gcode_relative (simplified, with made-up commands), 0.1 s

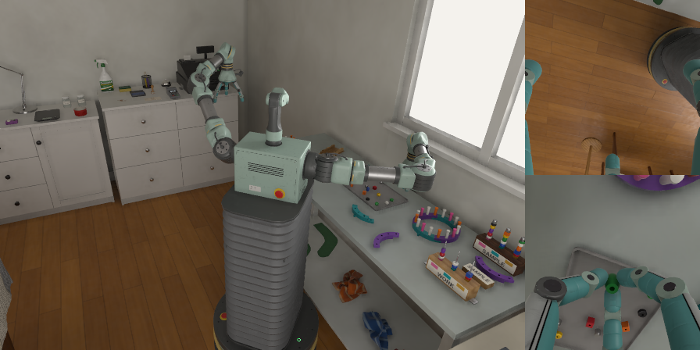R 389 -555 114, 1 0 -100, -60 80 0, 11, tips 0 -14 147, 12 7 146, -11 7 146. L 497 414 399, 0 0 -100, 0 -100 0, 142, tips 0 82 147, 71 -41 147, -71 -41 147. Base. Camera -1323 -427 1044, 82 29 -49, 34 -94 2

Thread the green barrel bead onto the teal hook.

T1 G91 G1 X-16.0 Y-16.8 Z4.5 A0.1 B0.1 C0.3 S0.0
